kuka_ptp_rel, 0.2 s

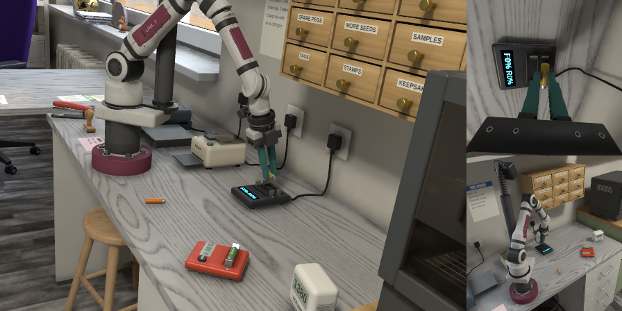R joints -78 36 107 23 35 -2, 28 438 77, -22 22 -95, -66 69 32, 13. Camera 1168 592 517, -92 -21 -33, -26 96 11

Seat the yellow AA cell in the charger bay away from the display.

PTP_REL {A1 -0.68, A2 0.69, A3 -0.52, A4 0.45, A5 -0.15, A6 -0.17}
GRIP(0.0)
